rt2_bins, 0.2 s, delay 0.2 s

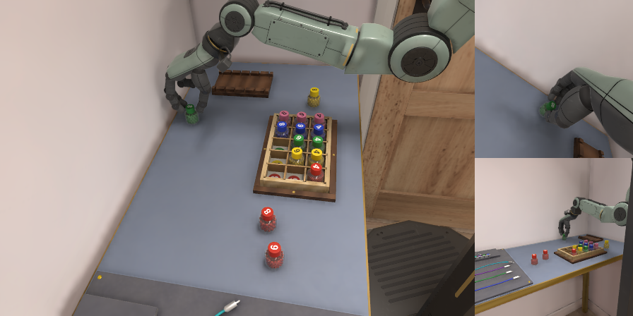R 381 595 51, 3 6 -100, 41 91 7, 26, tips 20 33 149, 31 78 150, 8 78 150, -13 49 80. Base. Camera -350 592 574, 70 -9 -71, -21 -97 -8

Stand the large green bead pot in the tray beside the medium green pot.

0 128 128 128 128 128 128 225 128 129 128 128 126 128 129 126 128 128 128 128 128 128 128
